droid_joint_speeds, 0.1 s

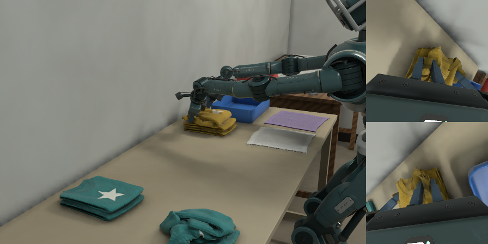R joints 76 10 -78 33 -92 53 35, 718 -96 69, 41 36 -84, -21 -86 -47, 20. L joints 75 2 -70 24 81 -54 35, 718 50 65, 40 -37 -84, 22 -85 47, 20. Torso joints 355. Base. Camera -98 1870 676, 41 -86 -30, -90 -43 0

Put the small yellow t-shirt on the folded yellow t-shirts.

[0.01, 0.06, 0.01, -0.02, 0.03, 0.06, -0.17, 0.79, 0.01, 0.07, 0.02, 0.00, 0.00, -0.05, -0.20, 0.82, 0.000, 0.000, 0.000, 0.00]
